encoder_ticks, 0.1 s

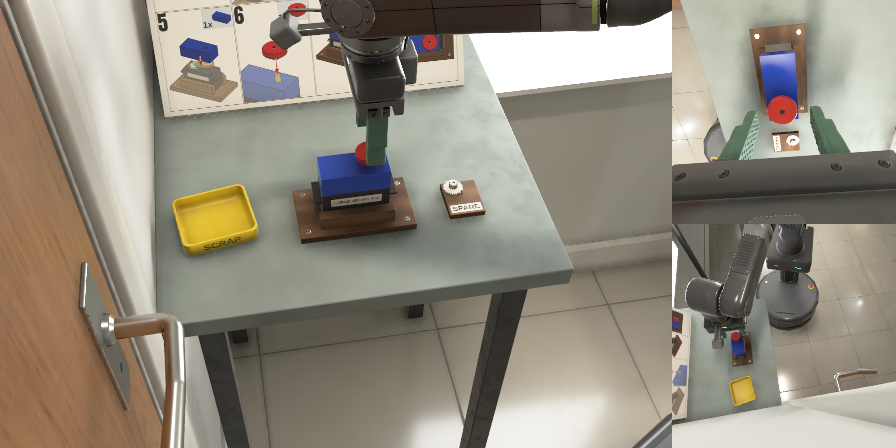R joints 8 50 51 0 79 -23, 687 -150 124, 0 0 -100, 27 -96 0, 54. Torso joints 371. Camera 633 517 739, 9 -65 -75, -99 -12 -2
2136,2615,2631,2050,2946,1781,54,371

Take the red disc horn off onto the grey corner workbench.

2133,2621,2648,2050,2923,1784,49,371
